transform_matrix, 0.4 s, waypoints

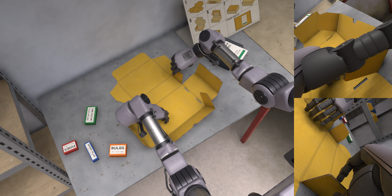R 679 -105 70, 39 17 -91, -1 98 18, 8, tips 15 30 124, 22 63 126, 5 43 74, -11 40 66, -27 38 59. L 518 109 17, -3 0 -100, -2 100 0, 58, tips 123 -11 37, 24 -85 125, 5 -83 124, -14 -81 122, -37 -92 108. Base. Camera 115 309 1028, 46 -20 -86, -52 -85 -8
right matrix: -0.921 -0.013 0.390 0.679 0.058 0.984 0.170 -0.105 -0.386 0.179 -0.905 0.070; gripper: 0.008; thumb: 0.015 0.030 0.124; index: 0.022 0.063 0.126; middle: 0.005 0.043 0.074; ring: -0.011 0.040 0.066; little: -0.027 0.038 0.059
left matrix: -0.999 -0.020 -0.028 0.518 -0.020 1.000 -0.002 0.109 0.028 -0.002 -1.000 0.017; gripper: 0.058; thumb: 0.123 -0.011 0.037; index: 0.024 -0.085 0.125; middle: 0.005 -0.083 0.124; ring: -0.014 -0.081 0.122; little: -0.037 -0.092 0.108
base: 0.000 0.000 0.000

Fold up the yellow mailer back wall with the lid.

right matrix: -0.922 -0.013 0.388 0.675 0.058 0.984 0.171 -0.104 -0.384 0.180 -0.906 0.070; gripper: 0.001; thumb: 0.015 0.034 0.124; index: 0.021 0.055 0.126; ring: -0.012 0.040 0.065; little: -0.027 0.038 0.060
left matrix: -0.998 -0.023 -0.054 0.508 -0.026 0.998 0.053 0.117 0.052 0.055 -0.997 -0.002; gripper: 0.043; thumb: 0.124 -0.012 0.038; index: 0.023 -0.075 0.125; middle: 0.005 -0.084 0.127; little: -0.038 -0.092 0.108
